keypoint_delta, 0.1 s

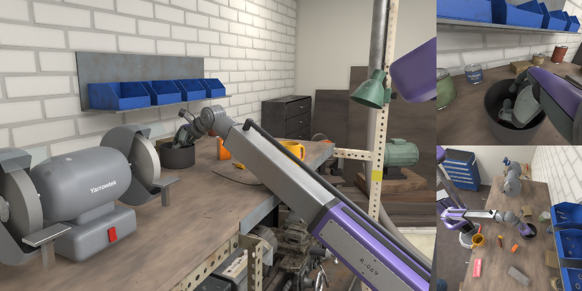R -169 269 1188, -62 78 5, -14 -17 98, 5, tips 18 30 104, 18 65 105, 6 35 83, -9 32 77, -18 32 69. Camera 1725, 0 22 98, 100 2 0

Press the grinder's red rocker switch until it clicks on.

R506487499497498497495495505t500500500i500500500m500501502r500500501l501500501
